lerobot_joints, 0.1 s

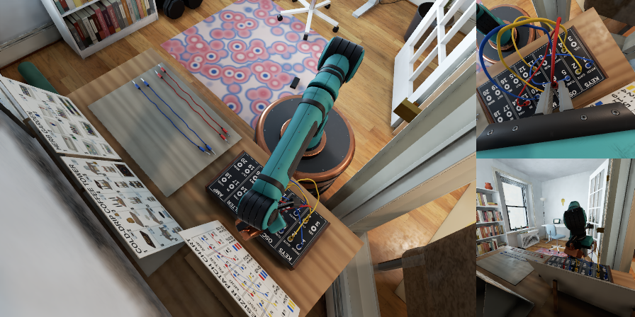R joints -7 13 87 16 102 33, 691 142 199, -40 21 -89, 43 90 2, 12. Base. Camera 1005 149 1113, -39 -23 -89, -60 79 6
{"j1.pos": -7.5, "j2.pos": 12.7, "j3.pos": 87.1, "j4.pos": 15.7, "j5.pos": 102.2, "j6.pos": 33.0, "grip.pos": 11, "forward.pos": 0.0, "left.pos": 0.0, "turn_left.pos": 0.0}

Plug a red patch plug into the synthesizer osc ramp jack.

{"j1.pos": -6.7, "j2.pos": 15.5, "j3.pos": 89.5, "j4.pos": 17.6, "j5.pos": 103.2, "j6.pos": 31.4, "grip.pos": 0, "forward.pos": 0.1, "left.pos": 0.1, "turn_left.pos": 0.0}
